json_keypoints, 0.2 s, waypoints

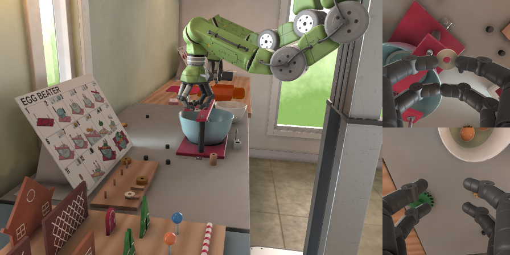R 393 -433 1007, 0 0 -100, 15 99 0, 43, tips 19 -30 146, 18 29 147, -18 30 147, -18 -30 147. L 415 80 986, 1 1 -100, 76 65 1, 18, tips 18 17 131, 18 -17 130, -18 -14 128, -18 0 127. Base. Camera 265 1153 1269, 14 -94 -31, -99 -15 3
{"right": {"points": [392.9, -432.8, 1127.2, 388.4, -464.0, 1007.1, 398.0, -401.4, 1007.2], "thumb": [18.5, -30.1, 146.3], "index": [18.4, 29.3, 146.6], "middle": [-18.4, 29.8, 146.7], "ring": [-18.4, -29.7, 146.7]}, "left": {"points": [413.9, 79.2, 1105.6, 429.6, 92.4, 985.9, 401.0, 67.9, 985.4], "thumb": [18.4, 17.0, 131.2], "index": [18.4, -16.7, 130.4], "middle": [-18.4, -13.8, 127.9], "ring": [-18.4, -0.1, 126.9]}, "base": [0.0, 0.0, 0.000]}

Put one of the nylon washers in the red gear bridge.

{"right": {"points": [393.0, -431.9, 1127.0, 388.5, -463.3, 1007.1, 398.0, -401.3, 1006.9], "index": [18.4, 28.9, 146.3], "middle": [-18.4, 28.8, 146.7], "ring": [-18.4, -29.8, 146.6]}, "left": {"points": [404.3, 60.7, 1110.2, 412.4, 68.2, 990.1, 396.2, 52.3, 990.2], "thumb": [18.4, 11.9, 127.7], "index": [18.4, -8.0, 126.7], "middle": [-18.4, -12.3, 127.3], "ring": [-18.4, -0.8, 126.8]}, "base": [0.1, -0.4, 0.000]}
